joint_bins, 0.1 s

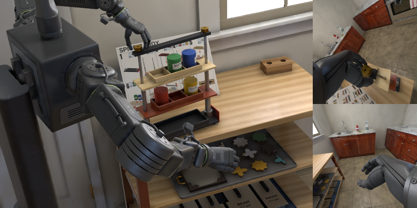R joints 76 102 -124 136 -24 -34 160, 370 -329 303, 46 54 -71, 77 -64 0, 24, tips 13 21 104, 18 58 106, 3 58 105, -11 58 103, -23 60 91. L joints 117 79 -121 123 95 -49 -5, 440 253 420, -1 2 -100, -68 73 2, 38, tips 13 -15 104, 18 -66 105, 3 -64 105, -11 -64 102, -23 -66 92. Torso joints 921. Base. Camera -359 -1280 1234, 41 74 -52, 84 -53 -9

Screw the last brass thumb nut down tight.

128 128 128 128 128 128 128 76 128 128 128 128 128 128 128 128 128 128 128 128 128 128 128 126 123 130 137 99 110 187 118 128 128 128 128 128 128 128 128 128 128 128 128 128 128 128 128 128 128 128
